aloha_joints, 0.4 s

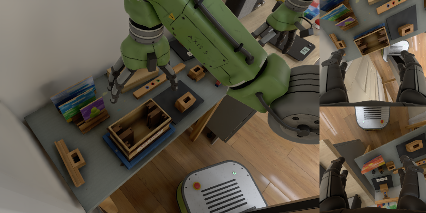R joints -32 -33 87 57 123 144 65, 389 -5 242, 0 0 -100, 0 100 0, 126, tips 18 -74 147, 18 74 147, -18 74 147, -18 -74 147. L joints 45 -40 87 71 106 164 150, 310 431 273, 0 0 -100, 0 -100 0, 126, tips 18 74 147, 18 -74 147, -18 -74 147, -18 74 147. Torso joints 824. Base. Camera 26 525 649, 49 -25 -83, -31 -94 11
[0.792, -0.700, 1.527, 1.231, 1.845, 2.861, 2.624, 1.00, 0.018, 0.074, 0.147, 0.018, -0.074, 0.147, -0.018, -0.074, 0.147, -0.018, 0.074, 0.147, -0.557, -0.578, 1.517, 0.997, 2.144, 2.517, 1.130, 1.00, 0.018, -0.074, 0.147, 0.018, 0.074, 0.147, -0.018, 0.074, 0.147, -0.018, -0.074, 0.147, 0.824, 0.000, 0.000, 0.000]

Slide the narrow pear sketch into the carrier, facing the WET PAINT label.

[0.795, -0.708, 1.529, 1.239, 1.846, 2.861, 2.622, 1.00, 0.018, 0.074, 0.147, 0.018, -0.074, 0.147, -0.018, -0.074, 0.147, -0.018, 0.074, 0.147, -0.559, -0.585, 1.520, 1.002, 2.143, 2.518, 1.131, 1.00, 0.018, -0.074, 0.147, 0.018, 0.074, 0.147, -0.018, 0.074, 0.147, -0.018, -0.074, 0.147, 0.824, 0.034, 0.021, -0.199]
